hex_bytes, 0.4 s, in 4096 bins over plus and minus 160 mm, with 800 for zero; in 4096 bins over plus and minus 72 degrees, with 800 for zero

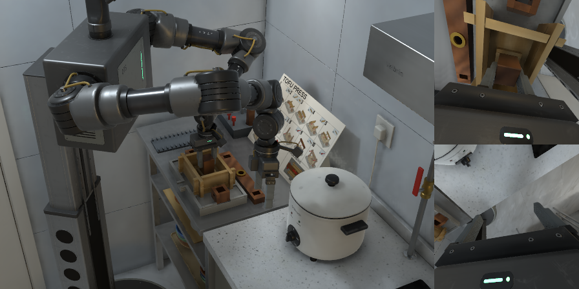R 130 1022 1249, -4 97 -23, 16 -22 -96, 110. L -34 1209 1657, -1 100 1, -91 0 -41, 39. Base. Camera 1316, 0 56 83, 100 0 0

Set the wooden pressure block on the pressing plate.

800800800800800800000806810802800800800BF9800800800
